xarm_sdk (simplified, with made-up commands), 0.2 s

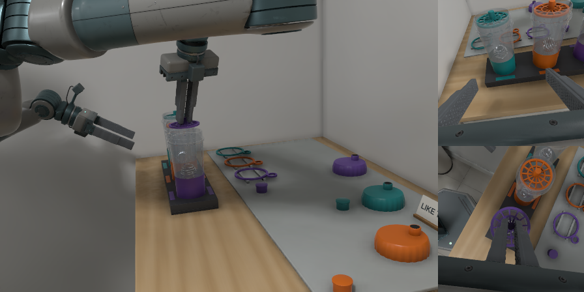R 386 -361 232, 27 31 -91, 76 -65 0, 12. L 528 -105 132, 43 -75 -50, -87 -50 0, 128. Base. Camera -540 -792 427, 90 34 -26, 33 -94 -7
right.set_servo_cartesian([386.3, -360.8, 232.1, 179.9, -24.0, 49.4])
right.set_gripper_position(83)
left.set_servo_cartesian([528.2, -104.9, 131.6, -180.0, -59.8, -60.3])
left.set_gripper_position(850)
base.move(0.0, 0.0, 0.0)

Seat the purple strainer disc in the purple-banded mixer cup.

right.set_servo_cartesian([387.0, -360.4, 225.0, 179.9, -24.0, 49.3])
right.set_gripper_position(3)
left.set_servo_cartesian([528.0, -104.7, 131.5, -179.8, -59.8, -60.4])
base.move(0.0, 0.1, 0.0)
